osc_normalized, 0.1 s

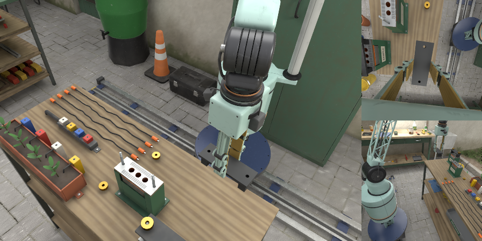R 752 17 1069, 0 0 -100, -91 40 0, 56. Base. Camera 1239 35 1695, -67 -21 -71, -30 95 0

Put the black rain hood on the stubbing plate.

[0.038, -0.151, 0.084, 0.011, -0.004, 0.023, 0.51, 0.000, 0.000, 0.000]
